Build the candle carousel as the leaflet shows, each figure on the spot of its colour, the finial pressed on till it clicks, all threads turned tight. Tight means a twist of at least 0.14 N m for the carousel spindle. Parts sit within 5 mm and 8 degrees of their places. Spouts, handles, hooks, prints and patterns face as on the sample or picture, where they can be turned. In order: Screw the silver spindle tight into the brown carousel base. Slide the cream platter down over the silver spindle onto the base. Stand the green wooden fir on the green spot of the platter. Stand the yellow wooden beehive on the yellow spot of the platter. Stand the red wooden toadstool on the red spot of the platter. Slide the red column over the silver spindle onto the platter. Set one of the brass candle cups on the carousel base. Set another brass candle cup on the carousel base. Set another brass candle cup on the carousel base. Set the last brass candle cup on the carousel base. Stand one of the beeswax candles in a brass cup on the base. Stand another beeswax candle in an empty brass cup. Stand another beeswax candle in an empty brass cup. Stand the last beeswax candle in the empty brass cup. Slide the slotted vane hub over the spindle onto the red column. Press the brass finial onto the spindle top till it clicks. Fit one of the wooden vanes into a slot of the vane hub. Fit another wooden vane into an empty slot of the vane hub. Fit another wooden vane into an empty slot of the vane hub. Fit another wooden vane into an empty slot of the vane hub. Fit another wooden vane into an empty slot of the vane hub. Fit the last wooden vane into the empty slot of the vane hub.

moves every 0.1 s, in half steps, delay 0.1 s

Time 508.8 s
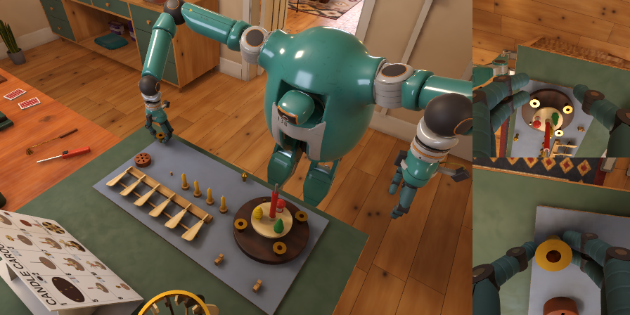C543 R424706495500600500590500457028t500476645i512521647m488522646e446603551 L590636358500600500457500410050t500534645i512467647m488467647e658596383

Rt500504500i500495500m500496500
Rt500504500i500495500m500496500
Rt500504500i500495500m500496500
Rt500504500i500495500m500496500
Rt500504500i500495500m500496500
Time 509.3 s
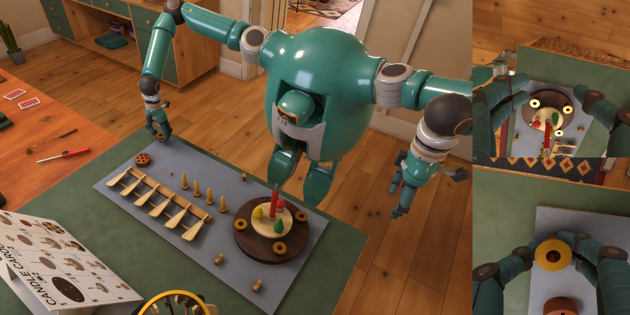C543 R424706495500600500590500457015t500482645i512513647m488516646e446603551 L590636358500600500457500410050t500534645i512467647m488467647e658596383

Rt500499500i500499499m500501500
Rt500504498i500496498m500498499
Rt500508497i500494497m500494498
R500494500t500511496i500492497m500492497
R503484497
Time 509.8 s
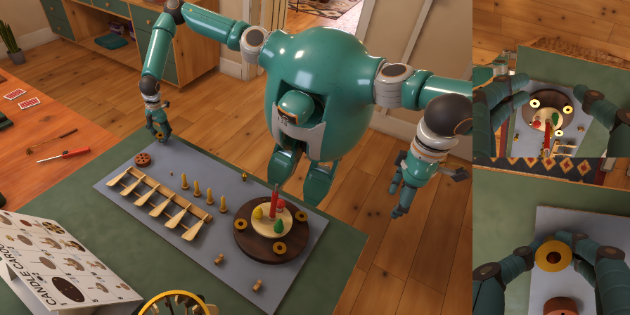C543 R424706495500600500590500457012t500484645i512512646m488515646e446603551 L590636358500600500457500410050t500534645i512467647m488467647e658596383

R515474487500496500500i500492497m500492497
R531470474500494500500
R553476457501490499500
R570486443501486499500e487504470
R576492437500484497500e481508459
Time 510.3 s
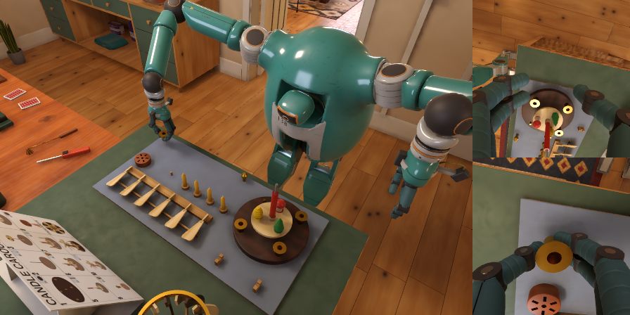C543 R433699488501600501593500463011t500485645i512511646m488514646e445602548 L590636358500600500457500410050t500534645i512467647m488467647e658596383

R577492436500484497500e478512454
R579494437500484497500
R580494435500484497500
R577494436499484499500
R577494436500484497500
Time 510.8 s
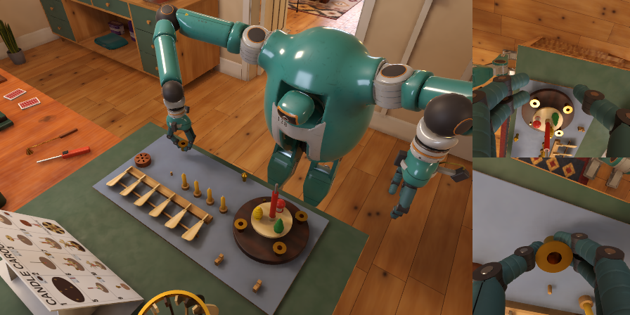C543 R454698470502600501597498477011t500485645i512511646m488514646e439607533 L590636358500600500457500410050t500534645i512467647m488467647e657596383

R579494437500484497500
R579494437500484497500e491516412
R576492437499486499500
R574492436499486499500
R577494436500484497500
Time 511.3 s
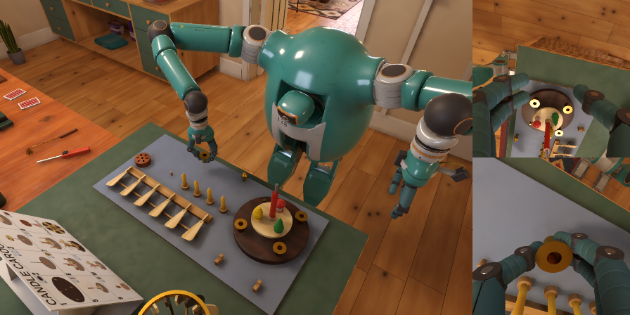C543 R473696453503600501599497490011t500485645i512511646m488514646e437611514 L590636358500600500457500410050t500534645i512467647m488467647e657596383

R576494437500484497500
R576494437500484497500e524510404
R577494436500484497500
R577492436499484499500
R577494436499484499500
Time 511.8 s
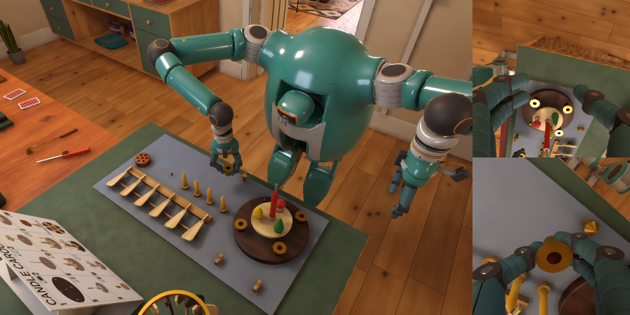C543 R497694433506600502600494507011t500485645i512511646m488514646e445616482 L590636358500600500457500410050t500534645i512467647m488467647e657596383

R576492434497486497500
R576494437499486496500
R573494440500484497500e557502424
R566494444499486499500
R549500458499490499500
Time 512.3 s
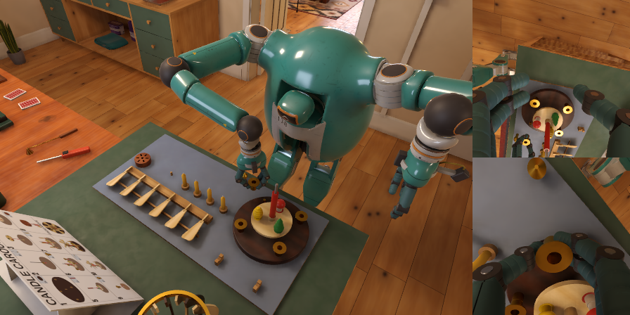C543 R518693416508600502597492522011t500485645i512511646m488514646e459618460 L590636358500600500457500410050t500534645i512467647m488467647e657596383

R528508477499494499500
R511508489
hold
R500500500
hold
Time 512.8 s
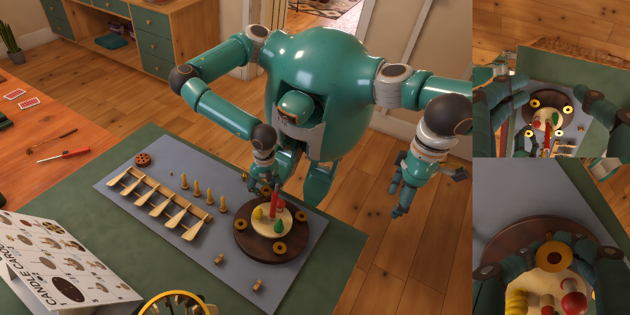C543 R523694411508600502596492525011t500485645i512511646m488514646e463620457 L590636358500600500456500410050t500534645i512467647m488467647e657596383

R499502501
R497510503
R497518503497500500500
R497520503
R499518501497500500500
R499516501
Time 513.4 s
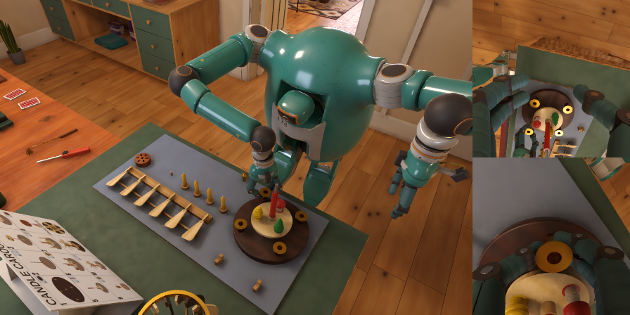C543 R522697412508600500596492525011t500485645i512511646m488514646e462622458 L590636358500600500457500410050t500534645i512467647m488467647e658596383

R500514500
R500514500
R500514500
hold
R500502500
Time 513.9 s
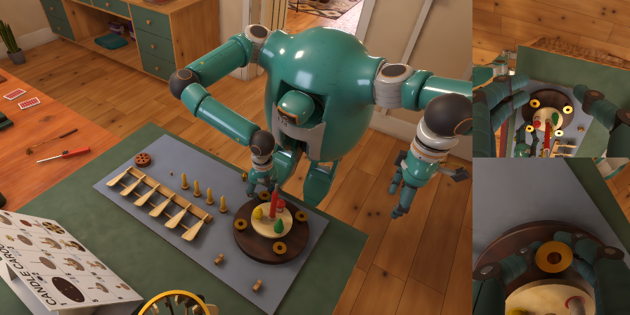C543 R522701412508600500596492526011t500485645i512511646m488514646e462624458 L590636358500600500457500410050t500534645i512467647m488467647e658596383

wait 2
Rt500505498i500497499m500496498
R500498500t500501500i500500501m500499500
Rt500498500i500502500m500502500
Rt500497500i500503500m500503500
R500498500t500496500i500504499m500504500
Rt500492500i500511500m500508500
Rt500485500i500518500m500515500
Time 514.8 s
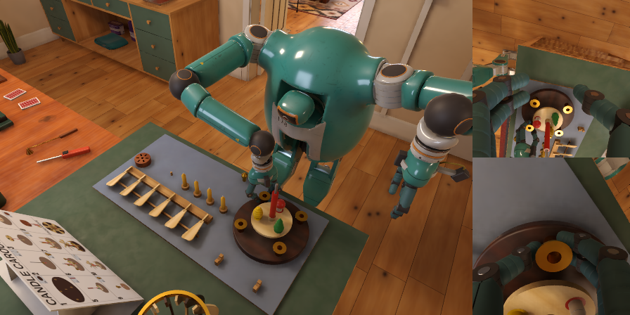C543 R522701412508600500596492526022t500479645i512517646m488520646e462624458 L590636358500600500457500410050t500534645i512467647m488467647e658596383

Rt500488500m500512500
Rm500508500
Rt500497500
R500496500
R500478500m500501500
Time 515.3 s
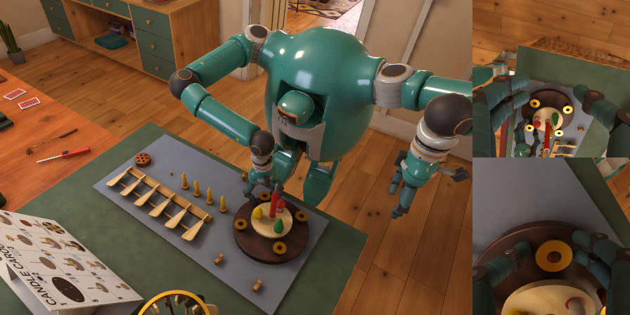C543 R522701412508600500596492526047t500467645i512532647m488531646e462624458 L590636358500600500457500410050t500534645i512467647m488467647e658596383

R500458500
R494444500
R482438499499500501500t500504500i500496500m500496500
R455444495496500501500t500511500i500488500m500488500e475458526
R432454492493500501500t500511500i500488500
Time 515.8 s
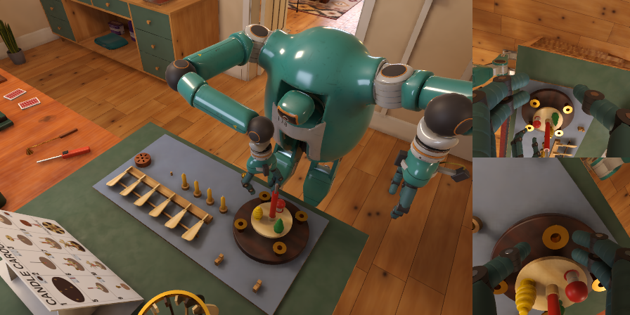C543 R519688411507600498596493526044t500469645i512530647m488530646e460618460 L590636358500600500457500410050t500534645i512467647m488467647e658596383

R415464490490500504500t500501500i500499500m500499500
R408472488489500503500t500505499i500496499m500496499
R412492490489502503500t500501500i500499500m500499500
R419510491490502504500t500505499i500495499m500495499
R442522494494500503500t500507498i500493498m500494498
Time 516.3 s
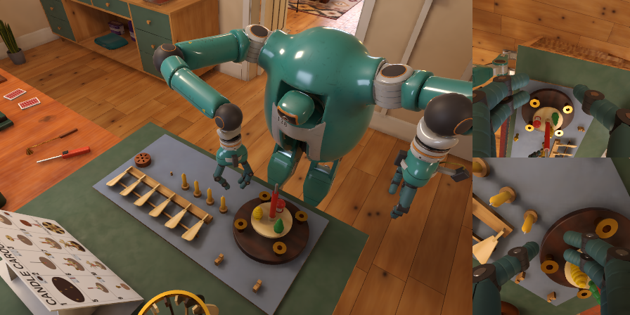C543 R494682408504599488597499525026t500478645i512521646m488521646e448612475 L590636358500600500457500410050t500534645i512467647m488467647e658596383

R466524495496500501500t500500501i500499500m500500501
R486516497t500502500i500498500m500498500
Rt500499501i500501501m500500501
Rt500502500i500499500
Rt500499501i500501501m500501501
R500504500t500503499i500498499m500498499
